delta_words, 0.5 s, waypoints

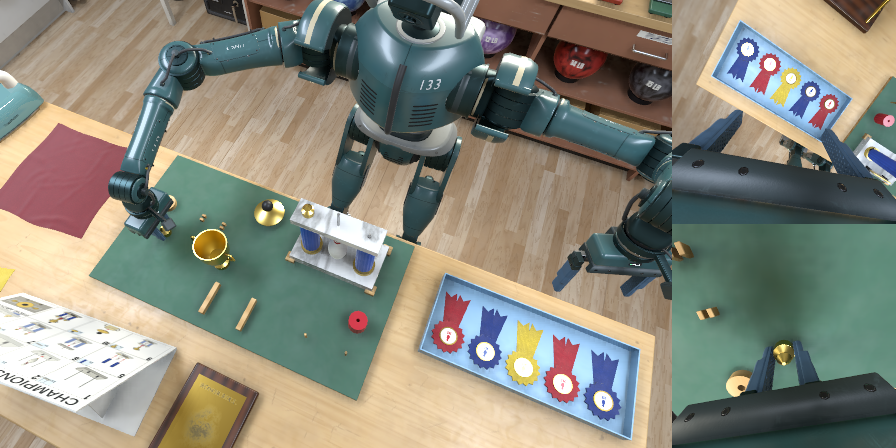R -437 955 456, 0 100 0, -40 0 -92, 27. L 456 689 223, -2 98 -21, -100 -1 7, 110. Base. Camera 984, 1 90 45, 100 -1 0

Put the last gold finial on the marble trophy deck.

R right 16 up 47 ccw 3 close 26 L right 0 B500500500
